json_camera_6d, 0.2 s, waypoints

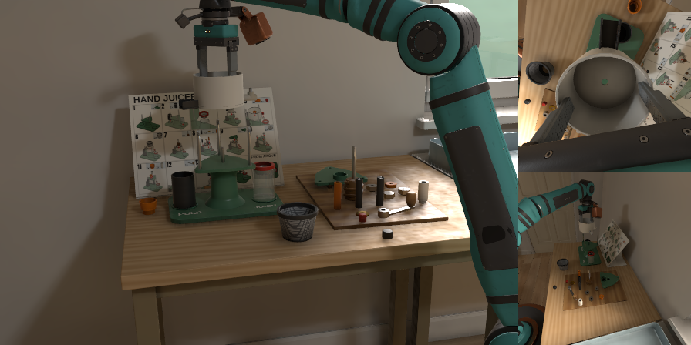R -100 -230 1344, 3 96 29, -71 -18 68, 92. Camera 505, -3 -96 -29
{"arm": {"position": [-0.100, -0.230, 1.344], "rotation": [-0.703, 0.220, -0.676, -0.710, -0.184, 0.679], "gripper": 0.092}}

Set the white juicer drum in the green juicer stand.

{"arm": {"position": [-0.097, -0.204, 1.372], "rotation": [-0.876, 0.161, -0.455, -0.482, -0.237, 0.844], "gripper": 0.096}}
